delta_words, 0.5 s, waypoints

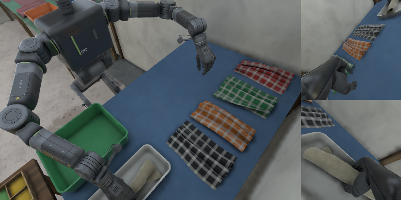R -168 720 104, 1 100 -1, 78 -2 -62, 34, tips 15 19 124, 21 67 127, 4 68 127, -13 69 123, -28 79 109. L 200 632 663, 0 100 0, -39 0 92, 14, tips 15 -26 124, 15 -67 126, 6 -43 74, -10 -41 66, -22 -39 59. Base. Camera 740, -9 79 61, 99 12 0

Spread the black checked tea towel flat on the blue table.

R left 6 away 5 open 21t500493500i500514498m500513499r500512499l500505500 L right 0 open 1t500500501i500500500m499500500r500500499l500500500 B500500500
